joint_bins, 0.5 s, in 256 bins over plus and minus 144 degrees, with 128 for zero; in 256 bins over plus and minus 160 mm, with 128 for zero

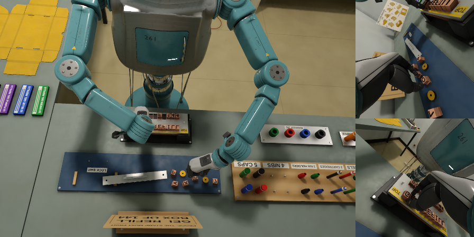R joints 82 12 -88 70 109 -102 -119, 415 -67 86, -1 1 -100, -100 0 1, 6, tips 15 31 124, 16 59 125, 7 45 62. L joints 79 33 -86 66 106 -48 -67, 599 153 56, 20 3 -98, -12 99 0, 14, tips 15 -26 124, 16 -67 126, 6 -43 74. Torso joints 308. Base. Camera 860 -15 1017, -46 9 -89, 0 100 10

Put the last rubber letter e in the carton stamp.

128 128 128 128 128 128 128 0 128 128 128 128 128 128 128 128 128 128 128 128 128 128 128 128 38 128 128 128 128 128 128 128 128 128 128 128 128 128
